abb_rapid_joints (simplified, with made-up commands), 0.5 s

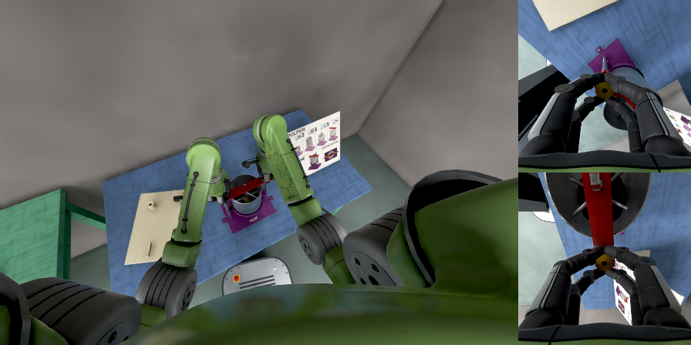R joints -12 -29 82 61 118 151 119, 441 -118 266, -1 0 -100, 98 19 -1, 0, tips 19 -7 146, 18 6 145, -18 7 145, -18 -6 145. L joints -23 -37 83 68 64 -153 -118, 393 64 266, 0 0 -100, 90 -44 0, 0, tips 19 5 147, 18 -7 147, -18 -6 147, -18 6 147. Torso joints 804. Base. Camera 100 -15 894, 50 -11 -86, -21 -98 0
T_ROB_R: MoveAbsJ [-12.4,-28.7,81.5,60.8,117.6,151.0,119.0], v10, fine, tool0;
T_ROB_R: g_MoveTo 0.0;
T_ROB_R: Set_thumb [18.9,-6.6,145.6];
T_ROB_R: Set_index [18.4,6.3,145.3];
T_ROB_R: Set_middle [-18.4,6.6,145.2];
T_ROB_R: Set_ring [-18.4,-6.3,145.1];
T_ROB_L: MoveAbsJ [-23.3,-36.7,83.0,68.2,64.1,-152.7,-118.5], v10, fine, tool0;
T_ROB_L: g_MoveTo 0.0;
T_ROB_L: Set_thumb [18.8,5.4,146.7];
T_ROB_L: Set_index [18.4,-7.0,146.7];
T_ROB_L: Set_middle [-18.4,-5.5,146.6];
T_ROB_L: Set_ring [-18.4,6.5,146.8];
Set_torso [803.7];
Set_base [0.0,0.0,0.0];

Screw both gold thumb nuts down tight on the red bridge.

T_ROB_R: MoveAbsJ [-12.7,-26.1,76.0,66.2,112.0,156.8,156.8], v50, fine, tool0;
T_ROB_R: Set_thumb [18.8,1.2,141.7];
T_ROB_R: Set_index [18.4,-5.1,140.1];
T_ROB_R: Set_middle [-18.4,-5.3,140.3];
T_ROB_R: Set_ring [-18.4,4.9,140.1];
T_ROB_L: MoveAbsJ [-23.0,-34.9,79.1,72.0,67.6,-156.6,-158.1], v40, fine, tool0;
T_ROB_L: Set_thumb [18.1,-6.4,140.9];
T_ROB_L: Set_index [18.4,10.6,138.1];
T_ROB_L: Set_middle [-18.4,10.4,138.4];
T_ROB_L: Set_ring [-18.4,-10.9,137.8];
Set_torso [804.6];
